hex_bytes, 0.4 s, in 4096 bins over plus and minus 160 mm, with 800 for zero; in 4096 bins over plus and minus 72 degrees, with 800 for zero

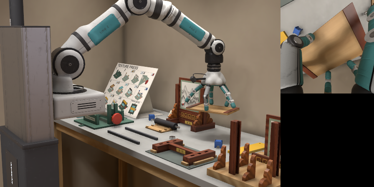R 321 340 1681, 1 100 0, 61 -1 79, 113, tips 0 -60 150, 111 -36 130, 36 56 147, -36 56 148, -111 -37 129. Base. Camera 494, 0 17 99, 100 0 0

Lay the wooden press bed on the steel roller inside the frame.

B7965B6077FE8086BF620800800800800800800800800800800800800800800800800800800
